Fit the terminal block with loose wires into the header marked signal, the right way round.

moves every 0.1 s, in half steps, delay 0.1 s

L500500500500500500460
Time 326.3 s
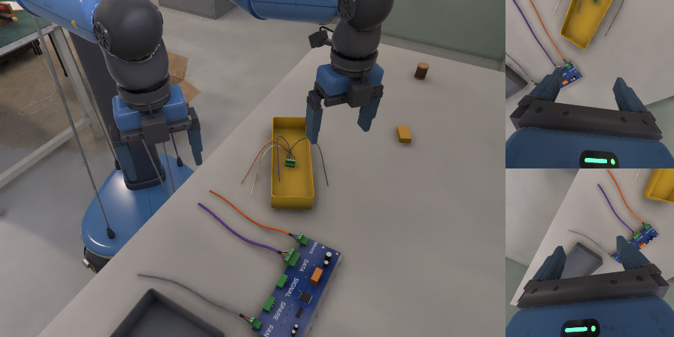C546 R465606354500600500595500532094e405541407 L539609378500600500595500532094e490561440

R497492497 L495504509500504500460
R490482491500502500500 L490510522497508499460
R482472484500504500500 L486518539495512498500
R475462478500506500500 L481524552495518498500
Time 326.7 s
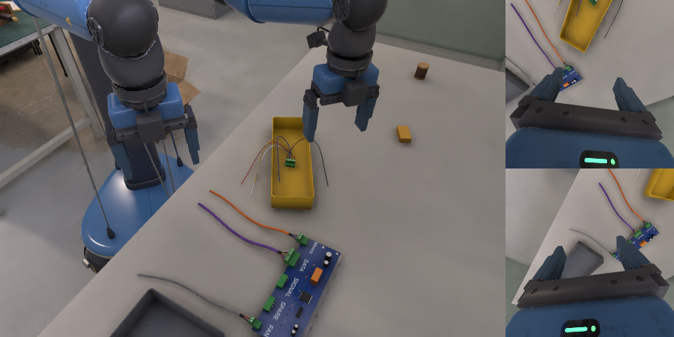C546 R464603353500600500595500531094e405541406 L538611382501600499596500528090e488564443

R468452472500508500500 L476532565493524499460
R464444467500510500500 L471538575491528499467
R463442466500510500500 L468542581491530499500
R466442467500508500500 L466544582491530499500
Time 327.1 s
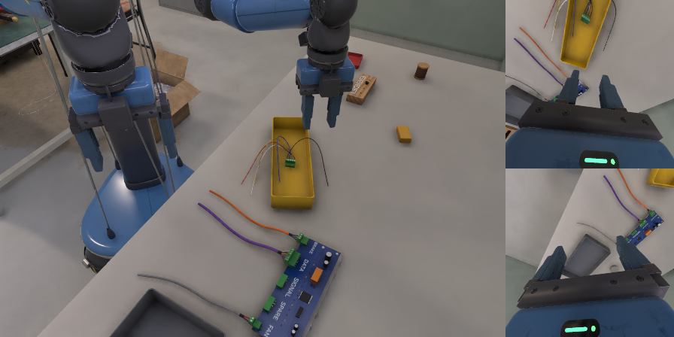C546 R456591345500600500597500524094e400542402 L531619399501600491600500506035e478581461

R470450470500506500500 L468540577493528499500
R476458474500506500500 L473534568494524501500
R481468480501506502500 L478528555494520501500
R486478488 L483524542496516502500
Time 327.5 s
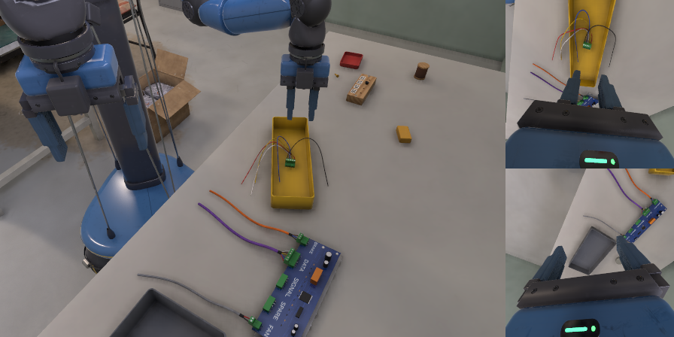C546 R450581339500600500598500519094e398538398 L525627414499599485599499487035e468589475

R492486492500502500500 L490514526498510501500
hold
hold
L500500500
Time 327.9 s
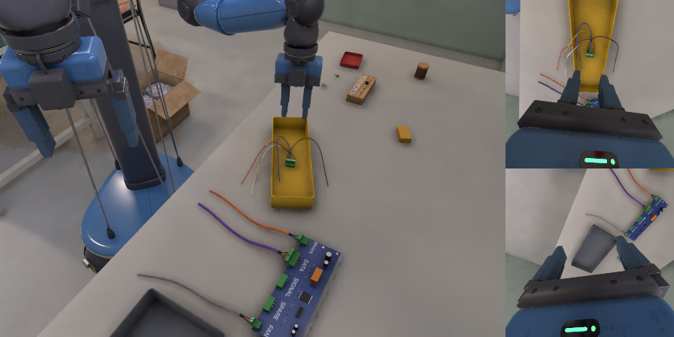C546 R449579338500600500598500518094e398537397 L524629418498599484598499482035e466590478

R500506500 L500506500
R500516500e500518500 L500516500e500516500
R500530500e500536500 L498530501e500534500
R500544500e500544500 L500542500e500544500
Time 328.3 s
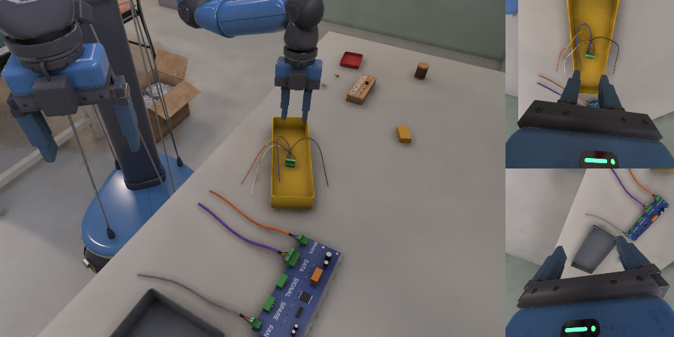C546 R449582338500600500598500518094e398539397 L524632418498599484598499482035e466592478

R500552500e499546503 L500552500e498542501
R500550500e499544503 L500550500e499540503
R500540500e500540500 L500540500e500540500
R498536501e500540500 L500536500e500540500
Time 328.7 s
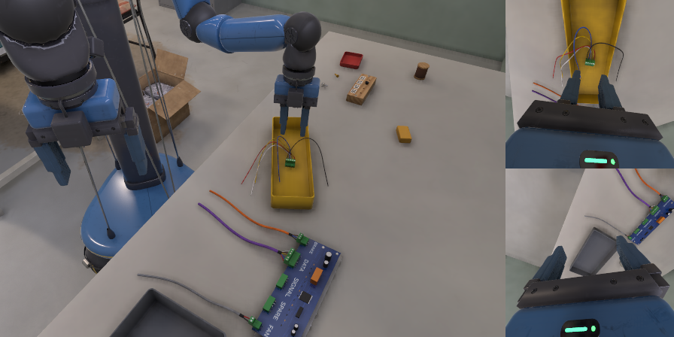C546 R449594338500600500598500518094e398551398 L524644418498599485598500482035e466604478

R499536503e500540500 L500536500e500540500
R501538502e500540500 L500538500e500540500
R500536500e500538500 L500536500e500540500
R500526500e502534499 L500526500e502538499
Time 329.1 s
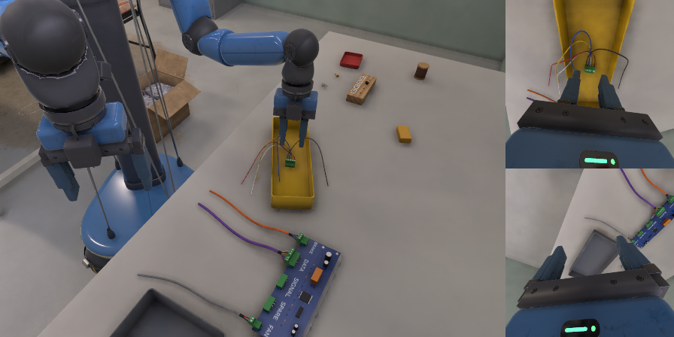C546 R449603338500600500598500518094e398560398 L524653418498599484598499482035e466613478

R500510500e502520499 L500512500e502524499
hold
hold
hold
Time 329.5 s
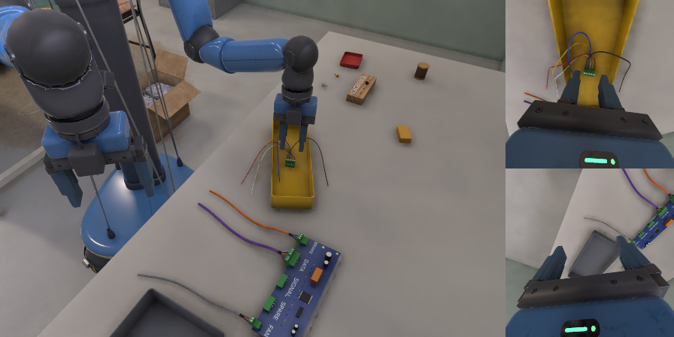C546 R449604338500600500598500518094e398562397 L524654418498599484598499482035e466616477

hold
L500514500
L498526501499500503500
L498534501
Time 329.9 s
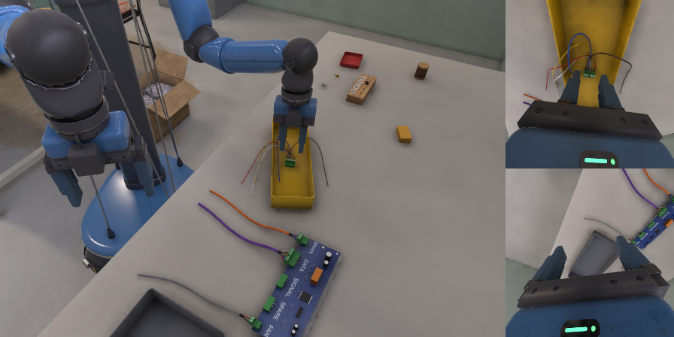C546 R449604338500600500598500518094e398562397 L524657418497599484598500482035e466616478

L501536502
L501528502
L498520501
L500512500
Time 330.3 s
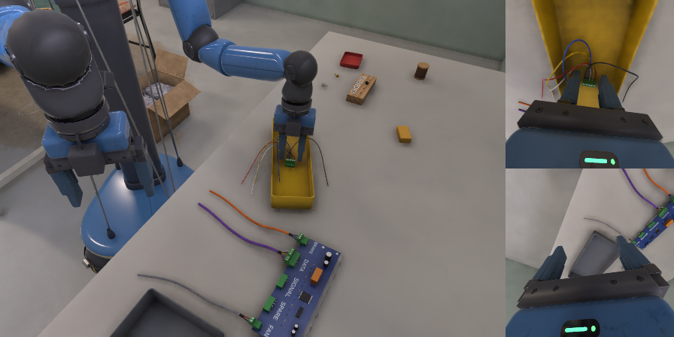C546 R449604338500600500598500518094e398562397 L524664418497599484598500482035e465616479

L500506500
hold
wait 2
L500502500
L500502500498500501465
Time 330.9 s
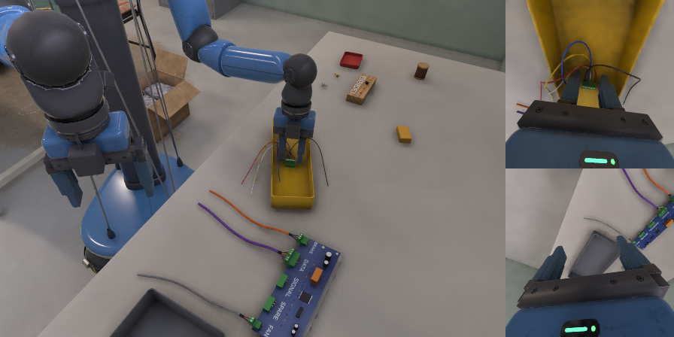C546 R449604338500600500598500518094e398562397 L524665418497599484598500482035e465616479

hold
R500500500 L498500501
hold
hold
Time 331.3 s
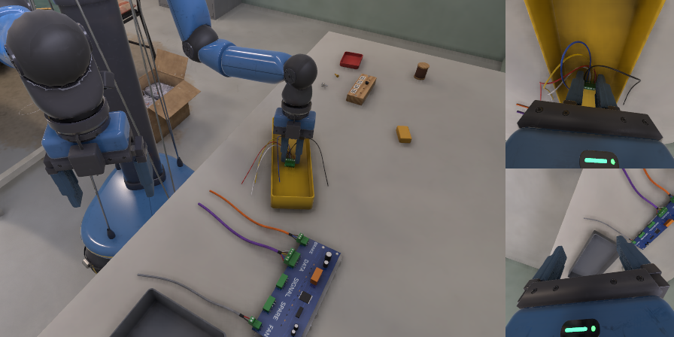C546 R449604338500600500598500518094e398562397 L524665418496599483598500482024e465616479

hold
L500486500
L500472500
L498456494500498500500
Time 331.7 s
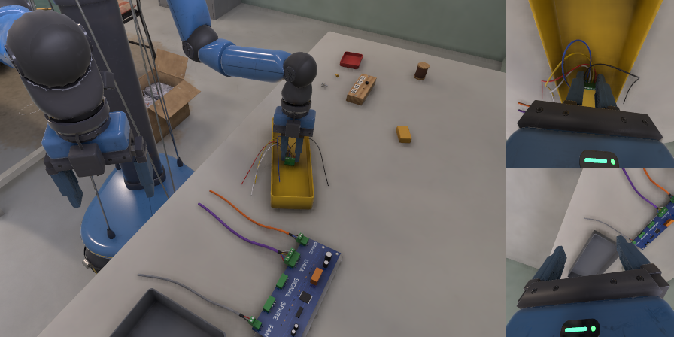C546 R449604338500600500598500518094e398562397 L524662418497599483598500482024e465616479

L494444487500492500500
L489436470500482500500
L482434453500474500500
L476440439500468500500
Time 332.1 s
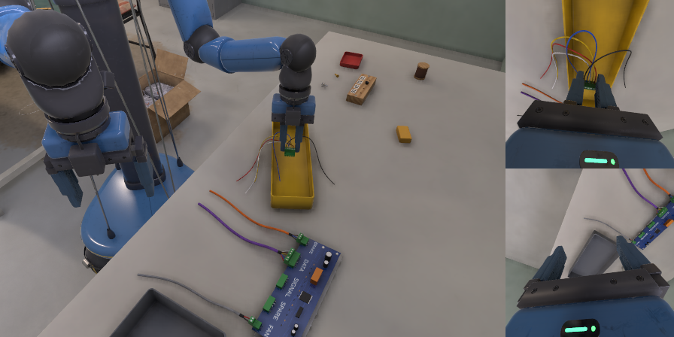C546 R449604338500600500598500518094e398562397 L521648411499599483600500495024e467615475

L473448427498466501500
L470458421498466501500
L470466419498466501500
L469468418497466499500
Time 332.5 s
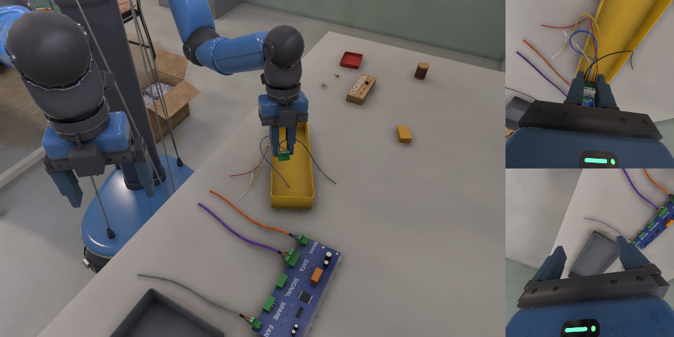C546 R449604338500600500598500518094e398562397 L516639396503598483598500519024e468612467

L469468418497466499500
L467468418498466501500
L467466418498466501500
L469466418497466499500
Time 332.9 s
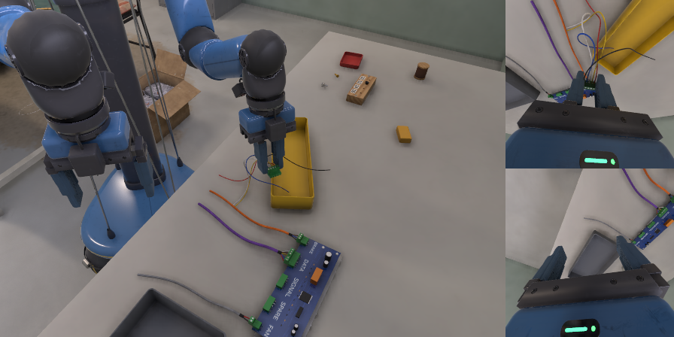C546 R449604338500600500598500518094e398562397 L508632378508598483590500544024e469607454

L469468418497466499500
L469468418497466499500
L471468417497466499500
L479468415499466498500
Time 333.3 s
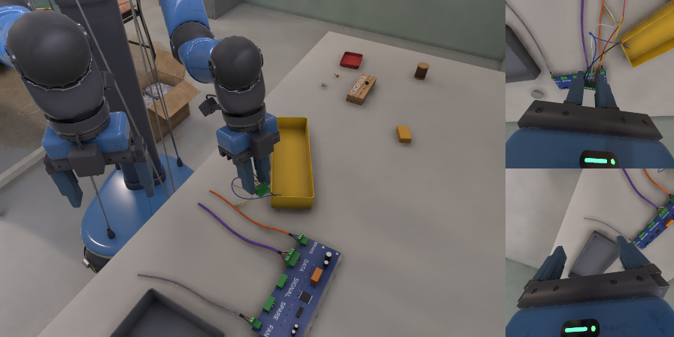C546 R449604338500600500598500518094e398562397 L501625357514598485573500569024e467594436

L489470420499468498500
L505476430497472499500
L519484444497476499500
L527492462497482499500
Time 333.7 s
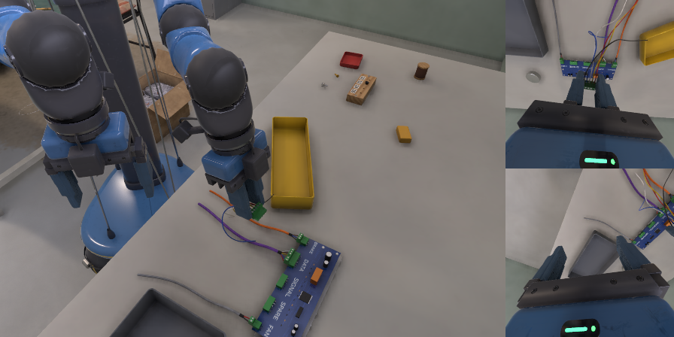C546 R449605338500600500598500518094e398562397 L500620342518598488557499582024e467582425

L528496479498488501500
L518498492498494501500
hold
hold
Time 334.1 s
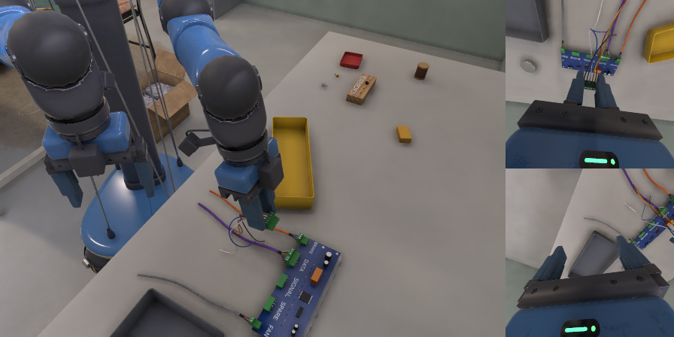C546 R449605338500600500598500518094e398562397 L505619338518598489551500586024e470572420

hold
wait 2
R500500500 L500500500
R500508500e500508500 L500508500e499506498
R498520501e500522500 L500518500e500520500
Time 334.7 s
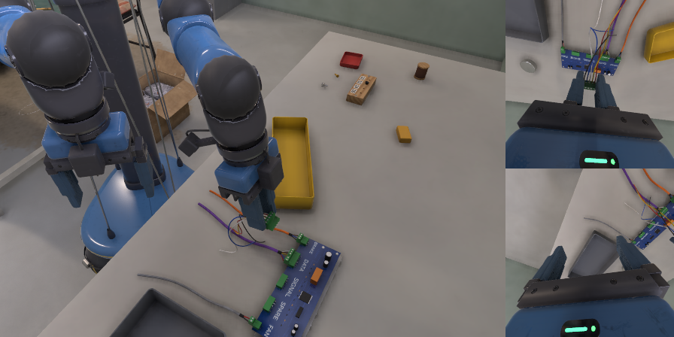C546 R449605338500600500598500518094e398563397 L505620338518598489551500586024e470573420

R498532501e500534500 L498530501e500532500
R500540500e500540500 L500542500e500538500
R500550500e501544502 L500550500e500542500
R500548500e501544502 L501548502e500542500
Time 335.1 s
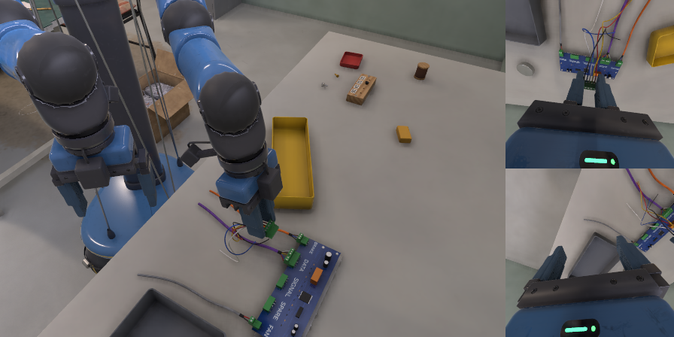C546 R449613338500600500598500518094e398571398 L505628338518598489551500586024e469581420

R500540500e500540500 L501542502e500540500
R501536502e500538500 L500538500e500538500
R501534502e500538500 L498534501e499538498
R500536500e500540500 L498534501e499538498
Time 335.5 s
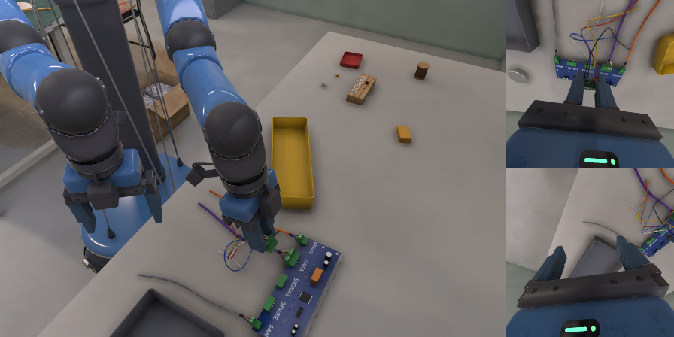C546 R449623338500600500598500518094e398580398 L505638338518598489551500586024e469590420

R500538500e500540500 L500538500e500538500
R498540501e500540500 L500540500e500538500
R498536501e500538500 L500536500e500538500
R500534500e500538500 L500534500e500538500
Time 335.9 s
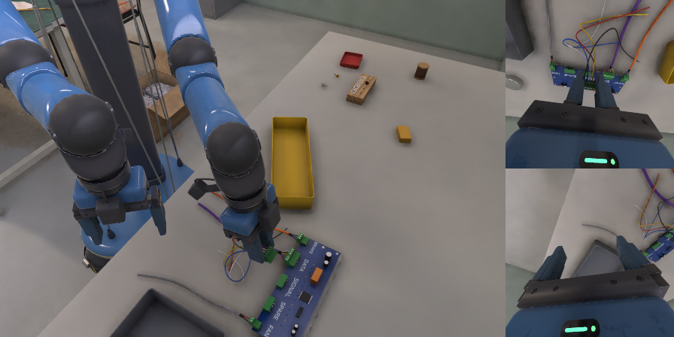C546 R449632338500600500598500518094e398589398 L505646338518598489551500586024e469599420

R500538500e500540500 L500538500e500540500
R500540500e500542500 L501540502e500540500
R500540500e500540500 L501540502e500540500
R500536500e500538500 L500536500e500538500
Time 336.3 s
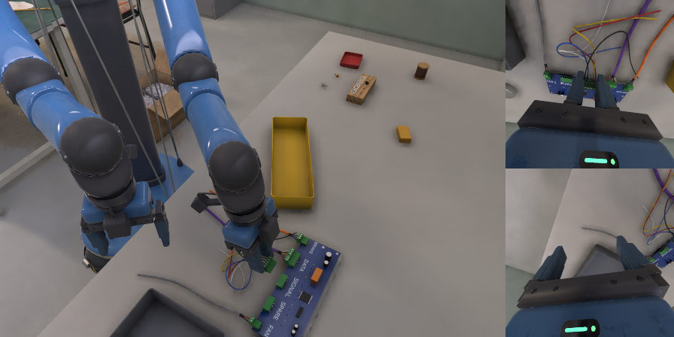C546 R449640338500600500598500518094e398598398 L505655338518598489551500586024e470608420

R501530502e502538499 L498530501e499538498
R499518503e502528499 L498516501e499530498
hold
hold
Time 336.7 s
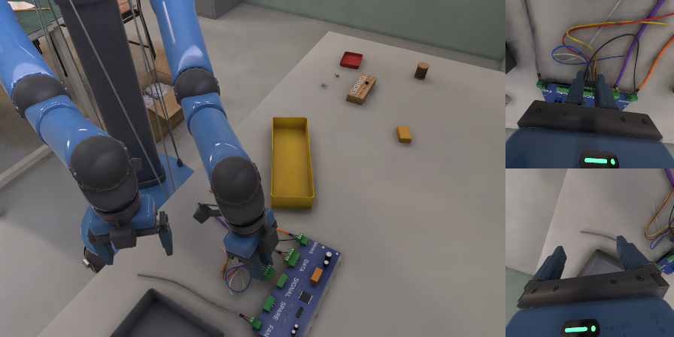C546 R449646338500600500598500518094e398604397 L505661338518598489551500586024e469614420

hold
R500502500
L500502500
L500502500
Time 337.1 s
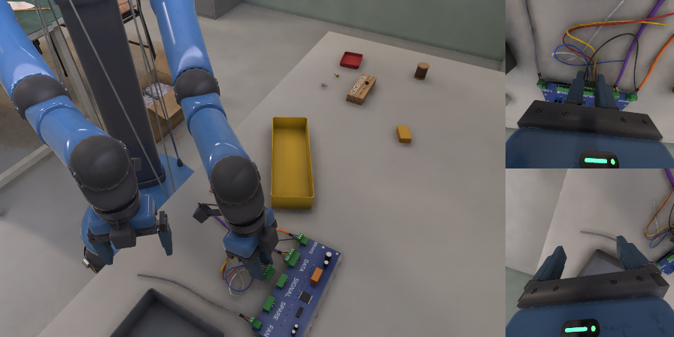C546 R449646338500600500598500518094e398603397 L505661338518598489551500586024e469614420

L504504498
L510506498
L512504497501498502500
L507504497
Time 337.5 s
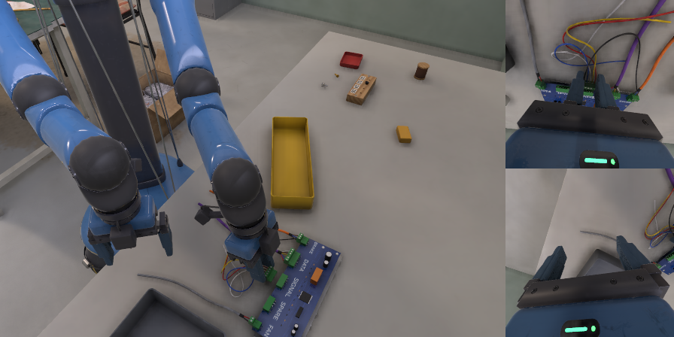C546 R449646338500600500598500518094e398603397 L506662337518598489551500586024e471612419

L506502498
L504500498
L504498498
L504500498
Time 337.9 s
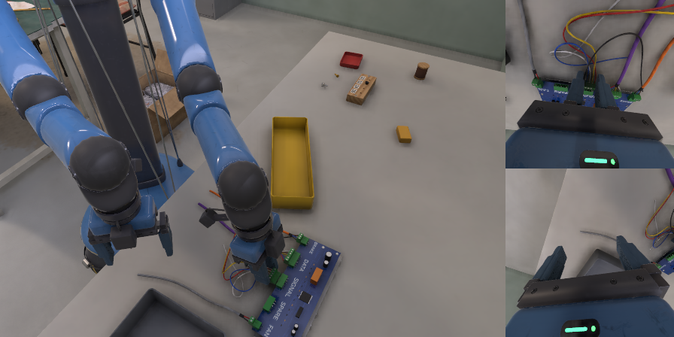C546 R449646338500600500598500518094e398603397 L507662337518598490550500587024e471611419

L504500498
L506498498
L507500495497500499500
R500500500 L510500493
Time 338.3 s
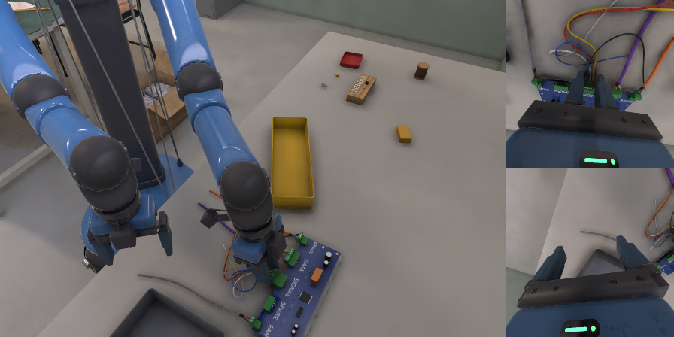C546 R449646338500600500598500518094e398603397 L508662337517598490550500587024e472609418

hold
hold
hold
L511500495498500496500
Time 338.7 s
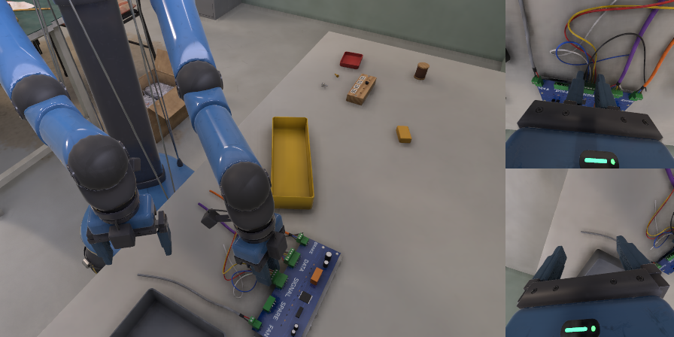C546 R449646338500600500598500518094e398604397 L508662336517598489550501587024e472608418

L515502494498500494500
L518502490496500495500
L521502489496500495500
L523502488
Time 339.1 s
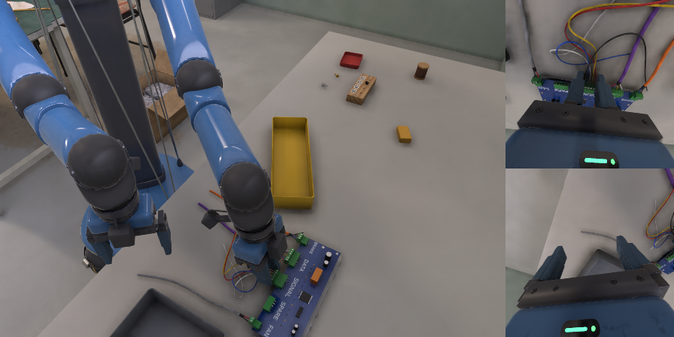C546 R449645339500600500598500518094e398603397 L508662336518598489550500586024e472608418

L525502487495500493500
L529504486
L529504486495500493500
hold
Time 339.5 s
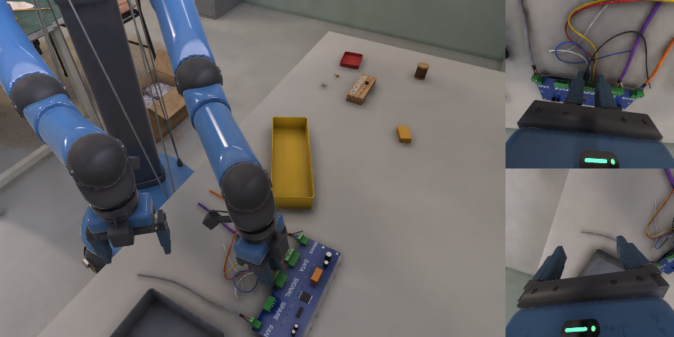C546 R449645339500600500598500518094e398603397 L509662336519598489550500586024e473606417

hold
L530504485495500493500
L534504483
hold
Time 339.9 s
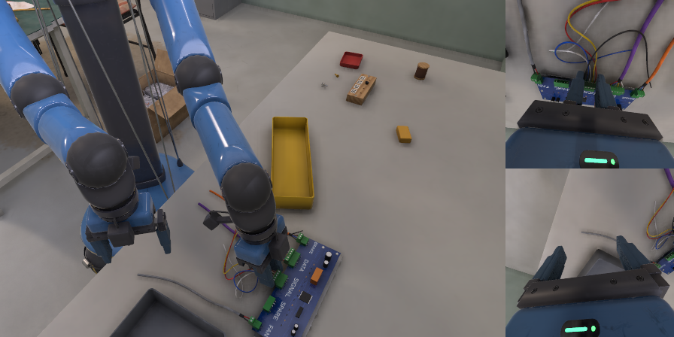C546 R448645339500600500598500518094e398603397 L509662335519598489551500586024e473604416

L532504484492498492500
hold
L530504485
hold
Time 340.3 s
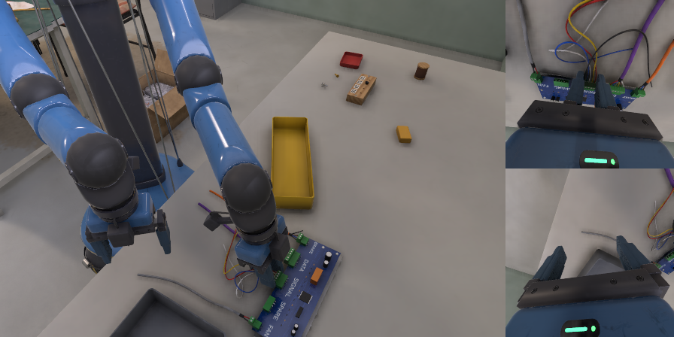C546 R449645339500600500598500518094e398603397 L510662335520597489550500587024e473605417

hold
L523504488496500495500
L518502490
L511502495497500497500
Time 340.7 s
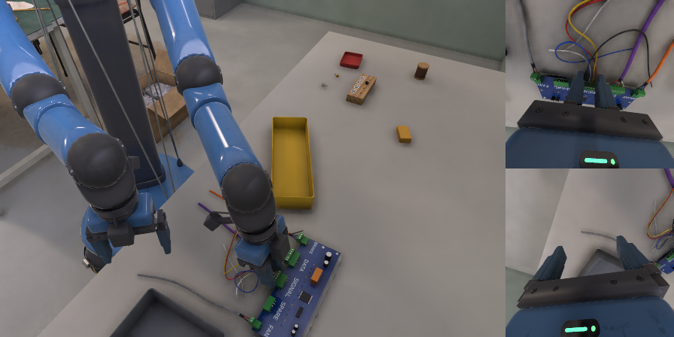C546 R449645339500600500598500518094e398603397 L510662335520597489550500587024e473605417

L504502500499500498500
R502502499 L499500503500500500500
L497500503
L493500505
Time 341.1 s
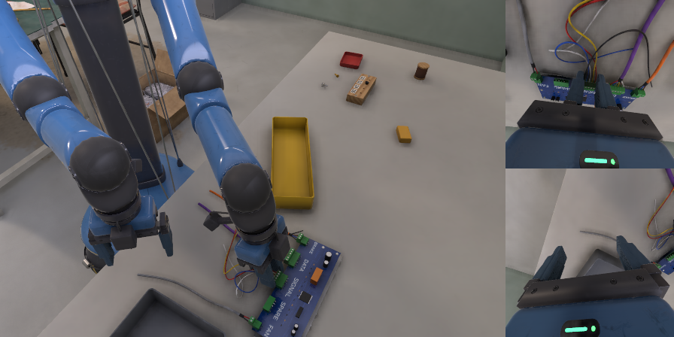C546 R450646338500600500598500518094e398604397 L510662335520597488550500587024e472609418

hold
hold
L497500503
L498500501502500504510
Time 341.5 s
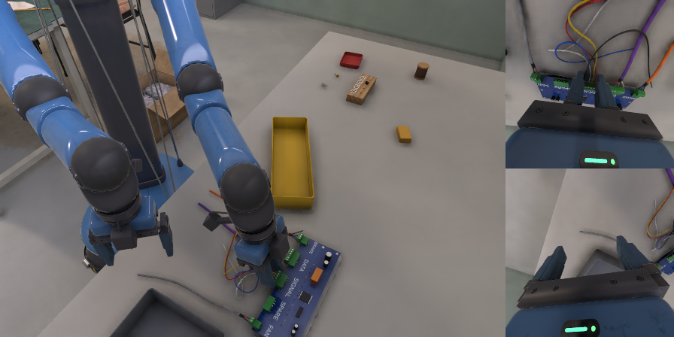C546 R449646338500600500598500518094e398604397 L510662335521597488550500587024e472609418

R498498501 L498500501501500502509
R502498499 L499500503
hold
R501500502 L500498500
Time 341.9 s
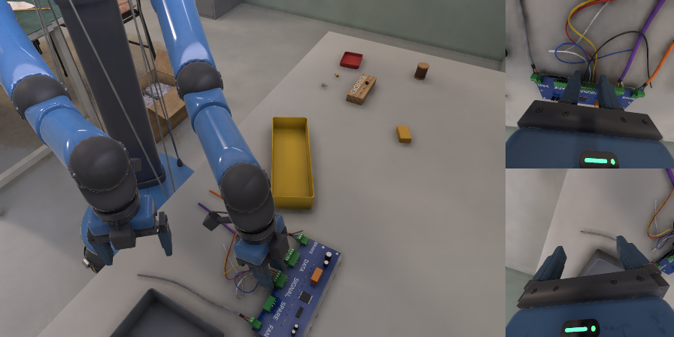C546 R449646338500600500598500518094e398604397 L510662335520597488550500587034e472609418

L498486501
L496472502500500500540
L491456504500500500540
L488444507500500500540
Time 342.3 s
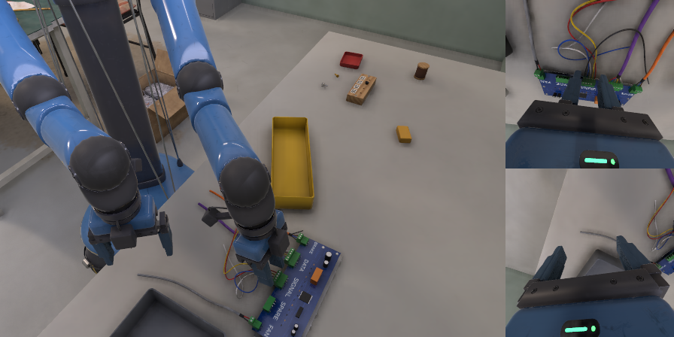C546 R449646338500600500598500518094e398604397 L509656336520597488550500587033e471609418

R500498500 L485436511501500502540
L481434512501500502540
L482442510502500499540
L488456507502500499533
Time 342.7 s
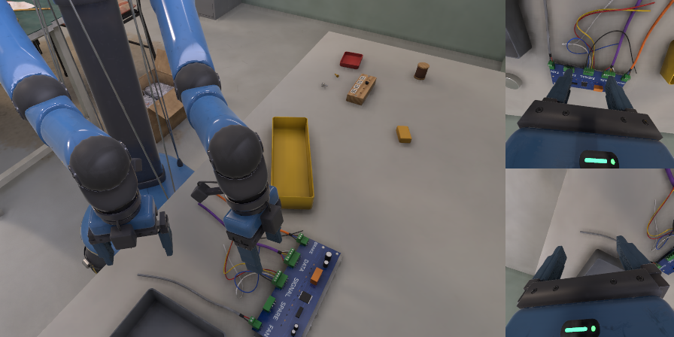C546 R449646338500600500598500518094e398603397 L505643338520597489550500586073e470609417

L493474503
hold
hold
hold
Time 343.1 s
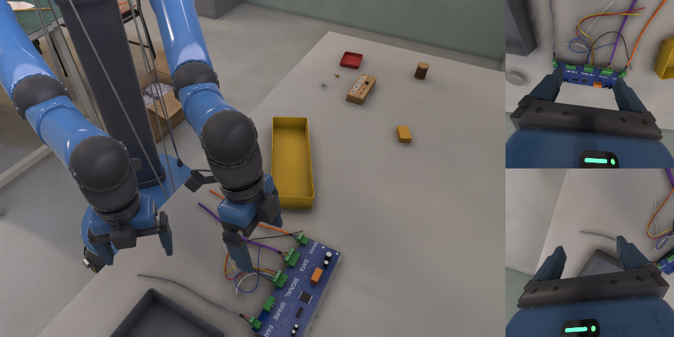C546 R449646338500600500598500518094e398604397 L504640338519597489550500586094e470608417

hold
hold
hold
hold
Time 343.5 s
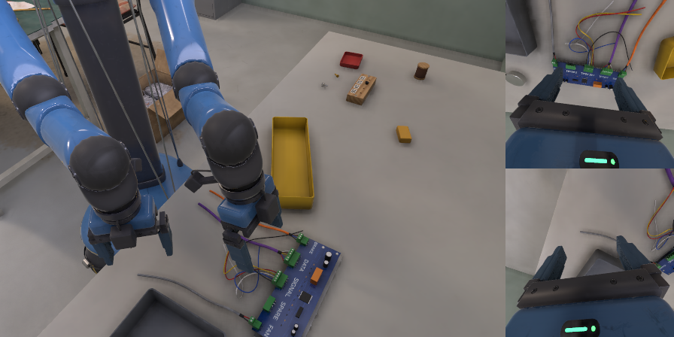C546 R449646338500600500598500518094e398604397 L504640338519597489550500586094e470608417

hold
hold
hold
hold
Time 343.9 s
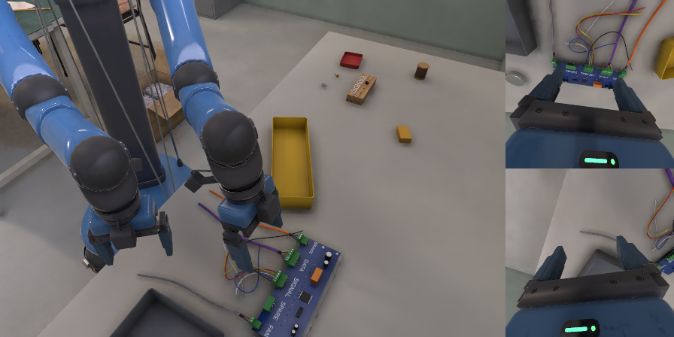C546 R449646338500600500598500518094e398604397 L504640338519597489550500586094e470608417

done
